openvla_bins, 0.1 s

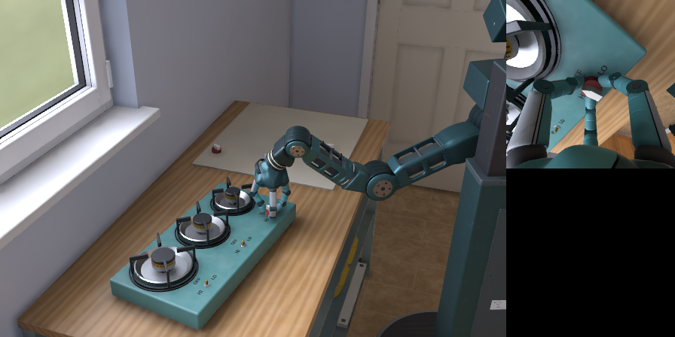R 50 117 1676, 0 87 49, 90 21 -37, 26, tips 0 -20 151, 19 11 151, -20 11 151. Base. Camera 1004, -1 -87 -49

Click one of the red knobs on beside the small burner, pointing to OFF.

128 125 126 128 128 128 21 128 128 128 128 128 128 128 128 128 128 128 128
